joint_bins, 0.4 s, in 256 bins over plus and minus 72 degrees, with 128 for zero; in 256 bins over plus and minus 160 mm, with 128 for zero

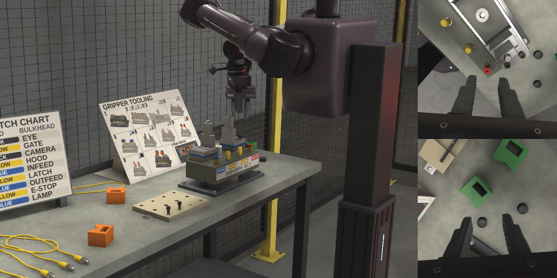R joints 105 42 -122 82 -70 14 -6, 551 -292 161, 0 0 -100, -70 -71 0, 38. L joints 112 3 -105 94 -69 24 50, 411 -80 244, -6 -7 -100, 73 -69 1, 28. Torso joints 843. Base. Camera -726 1569 657, 59 -77 -25, -79 -61 1

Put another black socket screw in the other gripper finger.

128 128 128 128 128 128 128 89 129 160 126 169 130 117 140 65 128 128 128 128
